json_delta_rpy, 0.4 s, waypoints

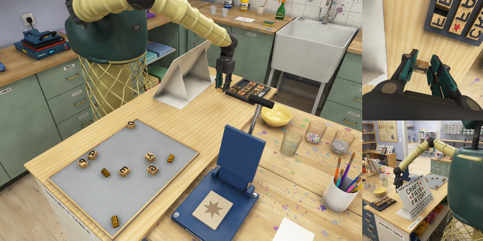R 710 111 95, -1 -1 -100, 100 -1 -1, 33. Base. Camera 1296 -905 770, -51 60 -62, 76 65 0

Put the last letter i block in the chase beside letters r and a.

{"arm": {"position": {"x": 8.5, "y": 123.7, "z": -5.9}, "rotation": {"roll": 0.3, "pitch": -0.4, "yaw": 0.5}, "grip": 0.22}}
